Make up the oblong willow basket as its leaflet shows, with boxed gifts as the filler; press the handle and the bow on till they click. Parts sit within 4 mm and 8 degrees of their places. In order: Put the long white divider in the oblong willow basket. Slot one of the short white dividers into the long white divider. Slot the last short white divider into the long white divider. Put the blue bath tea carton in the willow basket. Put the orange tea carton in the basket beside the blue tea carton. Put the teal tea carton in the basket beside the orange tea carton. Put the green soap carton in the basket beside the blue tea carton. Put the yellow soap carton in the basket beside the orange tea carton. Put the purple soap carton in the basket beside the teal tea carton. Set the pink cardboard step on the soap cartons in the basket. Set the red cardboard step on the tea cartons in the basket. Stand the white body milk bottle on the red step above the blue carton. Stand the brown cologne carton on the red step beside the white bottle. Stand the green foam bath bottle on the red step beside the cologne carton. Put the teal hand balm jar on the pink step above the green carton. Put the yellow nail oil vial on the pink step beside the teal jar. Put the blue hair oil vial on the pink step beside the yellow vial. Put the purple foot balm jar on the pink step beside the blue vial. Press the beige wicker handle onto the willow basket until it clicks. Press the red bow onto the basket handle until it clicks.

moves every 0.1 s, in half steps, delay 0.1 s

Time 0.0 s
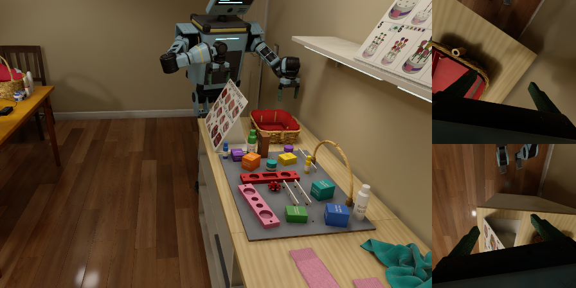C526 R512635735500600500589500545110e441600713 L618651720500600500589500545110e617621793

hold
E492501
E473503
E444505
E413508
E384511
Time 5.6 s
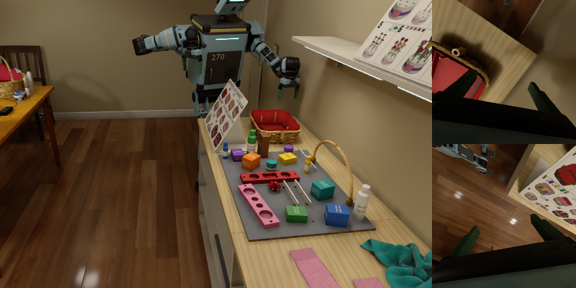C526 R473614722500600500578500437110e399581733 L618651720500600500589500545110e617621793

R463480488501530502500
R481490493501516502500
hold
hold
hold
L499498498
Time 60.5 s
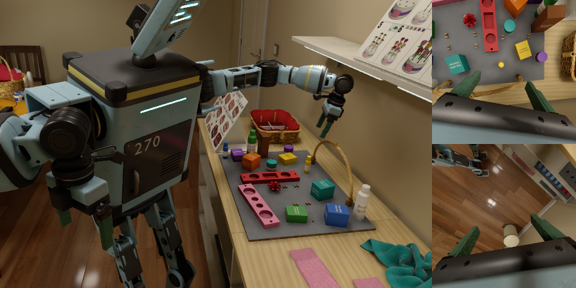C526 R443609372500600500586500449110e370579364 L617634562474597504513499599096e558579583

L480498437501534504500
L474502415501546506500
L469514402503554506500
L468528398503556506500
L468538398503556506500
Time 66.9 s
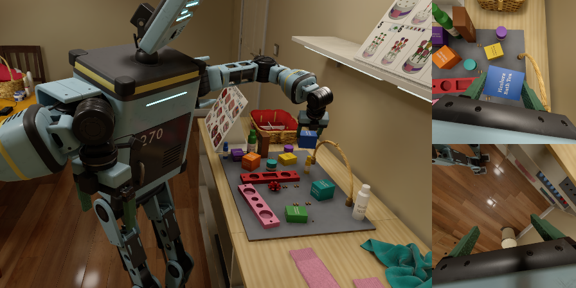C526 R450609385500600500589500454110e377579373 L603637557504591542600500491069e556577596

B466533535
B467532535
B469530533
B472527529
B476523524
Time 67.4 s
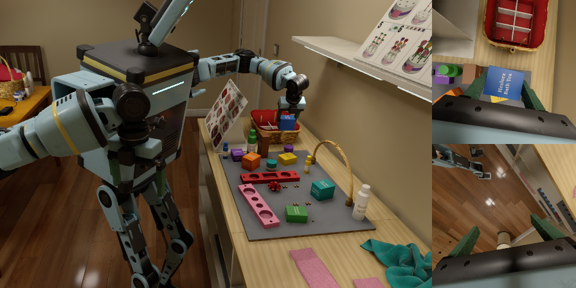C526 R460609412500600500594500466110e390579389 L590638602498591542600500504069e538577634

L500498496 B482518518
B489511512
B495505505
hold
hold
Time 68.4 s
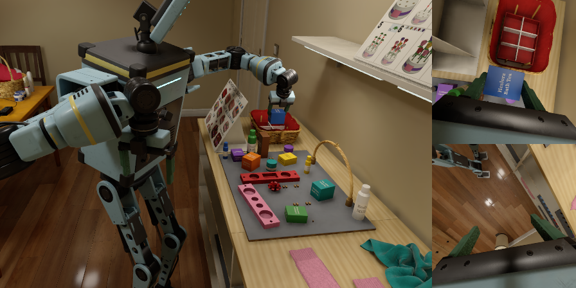C526 R463609425500600500596500472110e394579398 L582637622496591542599500510069e529577651

L515502513
L534504530
L557508554
L569512571
L566512589
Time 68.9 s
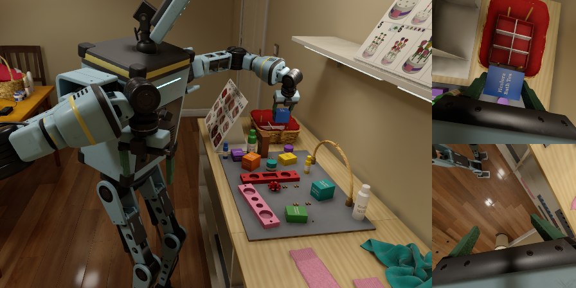C526 R463609425500600500596500472110e394579398 L591639631495591542599500510069e530577650

L551512600
L529512610500498498500
L510514615e483502519
L500512618
L496512618
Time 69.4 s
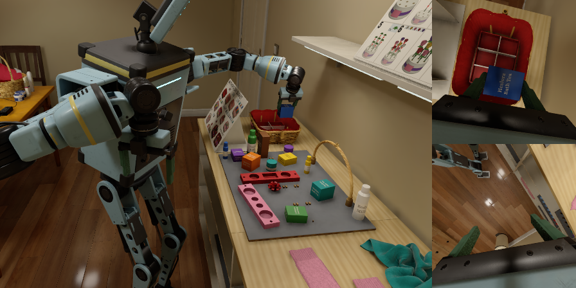C526 R463609425500600500596500472110e394579398 L600642659495591542599500511069e529579650

L492514616
L493514610500500500500
L494522590
L496534566
L498560534
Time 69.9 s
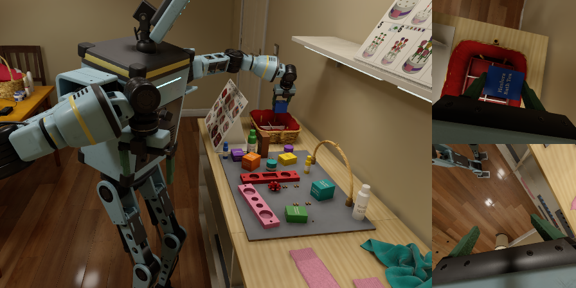C526 R463609425500600500596500472110e394579398 L598647685495591541599500512069e526581654

L499580512
L500576502
L500556500
L500530500
hold
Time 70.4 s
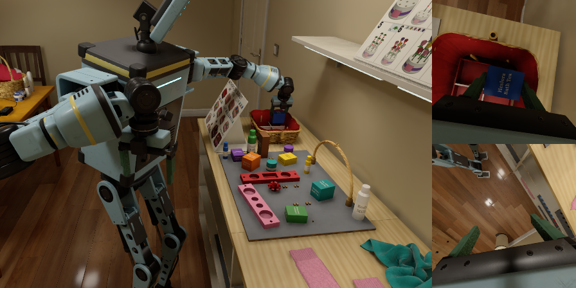C526 R463609425500600500596500472110e394579398 L598664690495591542599500511069e530588649

hold
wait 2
L500504500500498500500
L498512500
L498528500
L500538500
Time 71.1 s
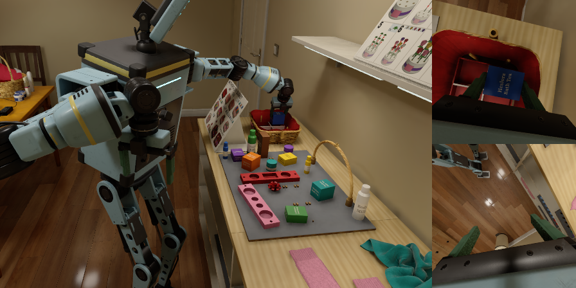C526 R463609425500600500596500472110e394579398 L597666690495591542599500512069e531589648

L500536498e517516481
L500524498
L502510500
hold
hold
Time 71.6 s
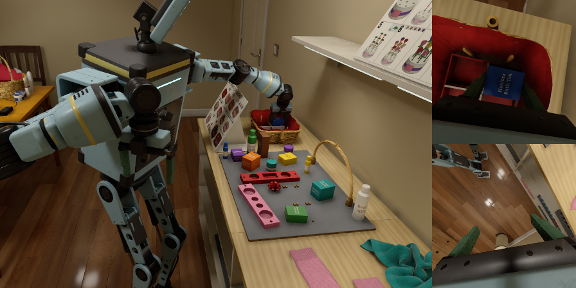C526 R463609425500600500596500472110e394579398 L597673690495591542599500512069e533593644

hold
L500502500500500500510
hold
hold
hold
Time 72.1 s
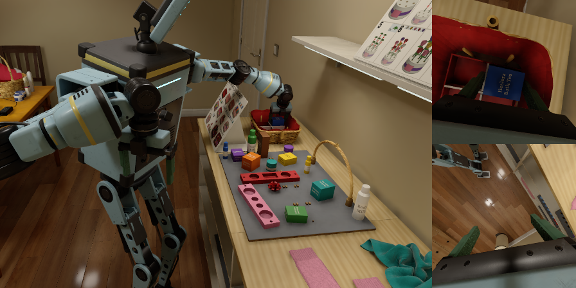C526 R463609425500600500596500472110e394579398 L597674690495591542599500512079e533593644

hold
hold
L500478500
L500456502
L500440502
L498434498
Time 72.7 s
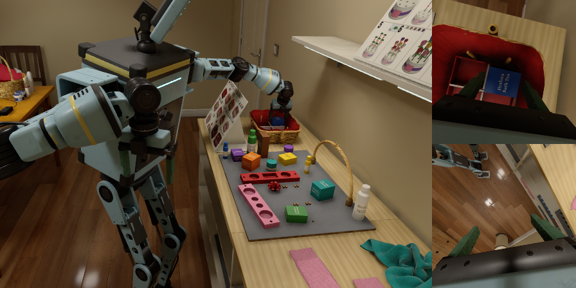C526 R463609425500600500596500472110e394579398 L597667690495591542599500512079e532590647

L497434486500498500500
L492442467500494500517
L484460435498488500500
L476476404496484500500
L474486384496482500500
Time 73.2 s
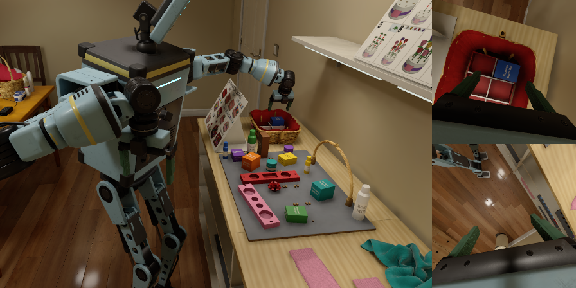C526 R463609425500600500596500472110e394579398 L596654682494591541599499517096e525583654

L472488378494480500500
L470490374494478502500
L470490374494478502500e511486489
L470490374494478500500
L470488374494478500500
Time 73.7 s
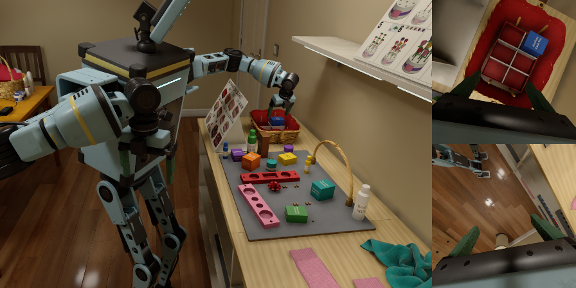C526 R463609425500600500596500472110e394579398 L588649646487593535593499536096e525581655

L468492374494480500500
L470492374494480500500
L466496373494478500500
L462500375496478500500e535492460
L452502381496480500500e531490462
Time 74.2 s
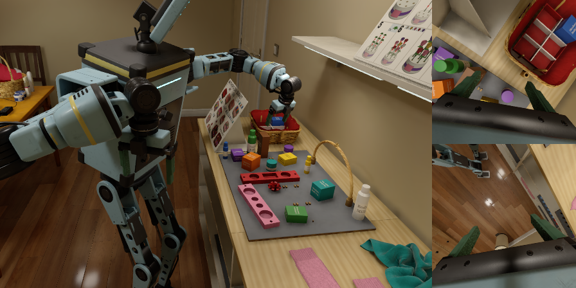C526 R463609425500600500596500472110e394579398 L580647616484595528586499552096e531579648

L440502386494480498500e524494470
L427502395494480498500e518498477
L418504402494480500500e518502475
L418506408494480498500e516500475
L423518419496482498500
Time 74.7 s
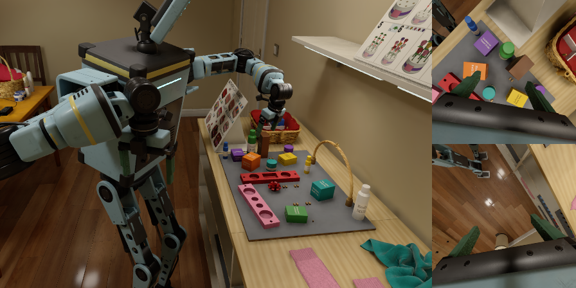C526 R463609425500600500596500472110e395579398 L562647584481596521573499568096e538578640

L440544436496486500500
L459568457496490502500
L476572476498494500500
L489560487
L494534494498498500500
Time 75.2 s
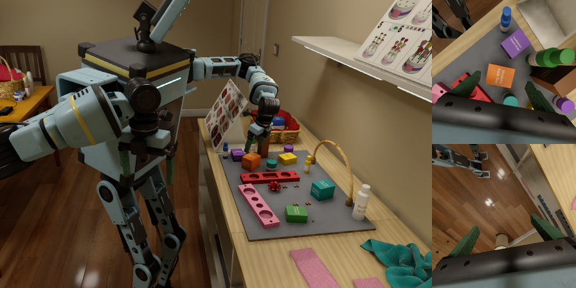C526 R463609425500600500596500472110e394579398 L550659571481597518566500575096e542583632

hold
hold
hold
L498508500
L496514500
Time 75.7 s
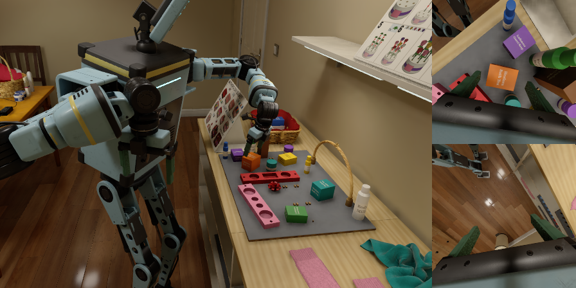C526 R463609425500600500596500472110e394579398 L549664571481597517566500576096e542585632

L496516500
L498518500
L500524500e505504490
L500530500500502500485
L500530500
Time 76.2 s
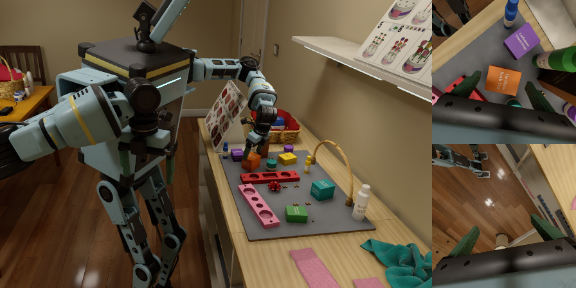C526 R463609425500600500596500472110e394579398 L548669571481597517566500575096e543586630

L498526500500500500500
L500514500
L500506500
hold
L500500500500500500486
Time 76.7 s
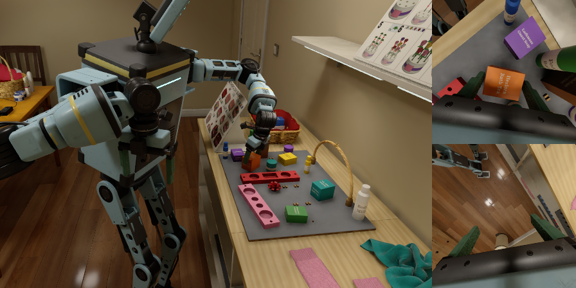C526 R463609425500600500596500472110e394579398 L548674571481597517566500575081e544588629

hold
hold
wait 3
L502476500
L504446504
L511414513500504500500
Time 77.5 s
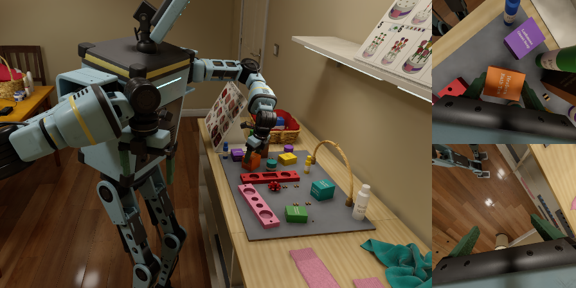C526 R463609425500600500596500472110e394579398 L548672571481597517566500575069e543588629

L516392523500506500500e484454533
L524380530500506500500e479452537
L528384536502508502500e478460535
L537404551502512502500e476472532
L550430565500514500500e471482538
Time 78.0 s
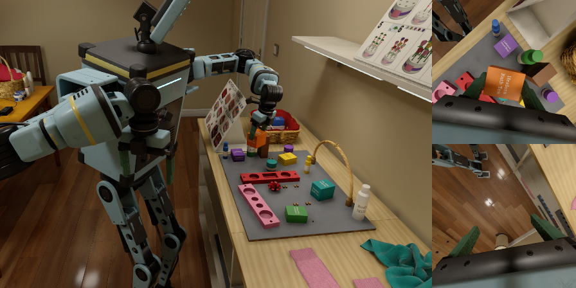C526 R463609425500600500596500472110e394579398 L553644577482597518570500572069e539577638

L565458583500518500500e471494538
L574480595502522500500e472502536
L577498601502522500500e476506528
L579508602500524500500
L579520602500524500500
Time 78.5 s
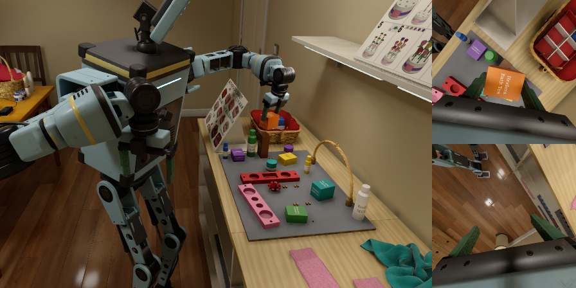C526 R463609425500600500596500472110e394579398 L570634600484597520581501559069e531575648

L579526602502524498500
L575528601502522498500
L573526605502522498500
L563526610502524498500e498502502
L548528615500524498500
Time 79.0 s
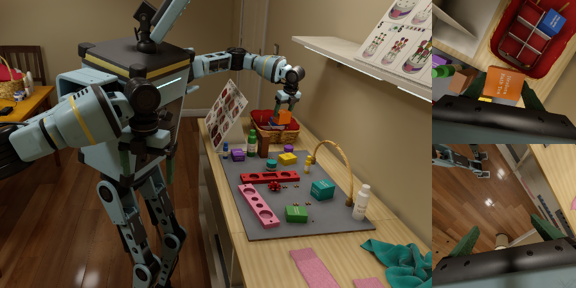C526 R463609425500600500596500472110e394579398 L589639625488597523591501542069e529578650

L534526621500524498500
L522530624502524498500
L514536619502522498500
L508544613500520498500
L506556583500516498500
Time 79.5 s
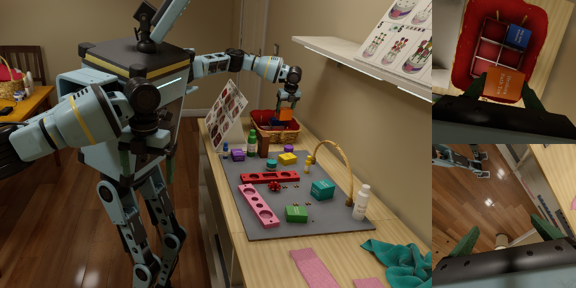C526 R463609425500600500596500472110e394579398 L599648659494597525598501519069e527581653

L505568550502510498500
L503568520
L502558506e513514485
L500534500e509508491
Le502500496
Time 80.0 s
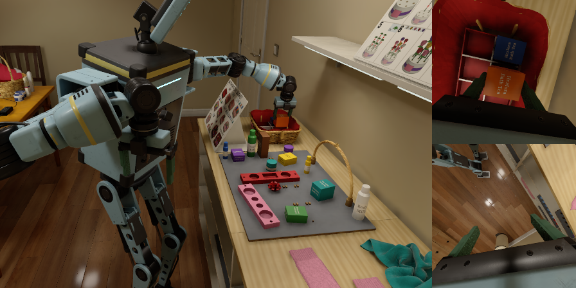C526 R463609425500600500596500472110e394579398 L599664672496597526599501512069e529586650

hold
hold
hold
hold
hold
